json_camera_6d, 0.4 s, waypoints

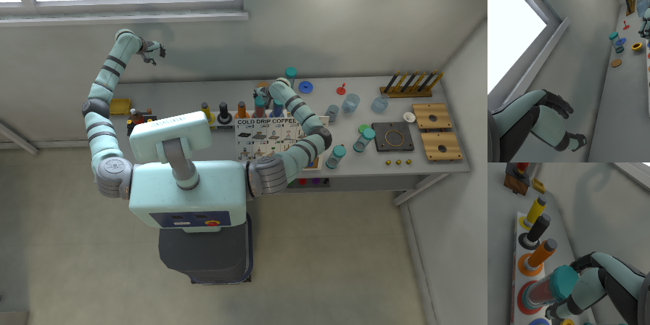R 84 -287 1477, 4 42 91, -66 -67 34, 67, tips 13 0 105, 17 79 106, 4 79 105. L -370 -448 1353, 1 40 92, -53 78 -33, 40, tips 13 -13 105, 18 -66 105, 4 -65 105. Base. Camera 1419, -1 -40 -92
{"right": {"position": [0.084, -0.287, 1.477], "rotation": [-0.751, 0.610, -0.253, -0.660, -0.671, 0.339], "gripper": 0.067, "thumb": [0.013, 0.000, 0.105], "index": [0.017, 0.079, 0.106], "middle": [0.004, 0.079, 0.105]}, "left": {"position": [-0.370, -0.448, 1.353], "rotation": [0.845, 0.487, -0.218, -0.534, 0.778, -0.331], "gripper": 0.040, "thumb": [0.013, -0.013, 0.105], "index": [0.018, -0.066, 0.105], "middle": [0.004, -0.065, 0.105]}, "base": [0.000, 0.000, 0.000]}

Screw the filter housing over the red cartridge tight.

{"right": {"position": [0.085, -0.289, 1.477], "rotation": [-0.063, 0.916, -0.397, -0.998, -0.048, 0.047], "gripper": 0.065, "thumb": [0.013, 0.002, 0.105], "index": [0.018, 0.079, 0.105], "middle": [0.004, 0.079, 0.105]}, "left": {"position": [-0.370, -0.448, 1.353], "rotation": [0.846, 0.488, -0.217, -0.534, 0.778, -0.331], "gripper": 0.040, "thumb": [0.013, -0.013, 0.105], "index": [0.018, -0.066, 0.106], "middle": [0.004, -0.065, 0.105]}, "base": [0.000, 0.000, 0.000]}
